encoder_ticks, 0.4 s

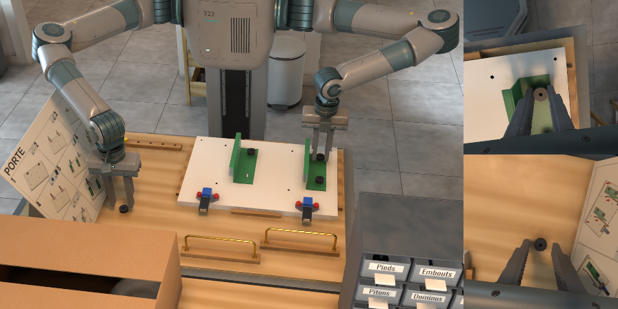R joints 99 32 -111 82 -80 75 46, 695 -216 852, 0 0 -100, 2 -100 0, 40. L joints 112 63 -123 135 -92 74 69, 429 324 853, 0 0 -100, 0 100 0, 25. Torso joints 629. Base. Camera 1726 241 1935, -76 -11 -65, -14 99 -1
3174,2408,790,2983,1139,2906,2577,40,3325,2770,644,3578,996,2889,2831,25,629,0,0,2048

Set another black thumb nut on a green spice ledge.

3173,2408,790,2982,1139,2906,2576,40,3320,2769,643,3578,990,2886,2832,0,629,0,0,2048
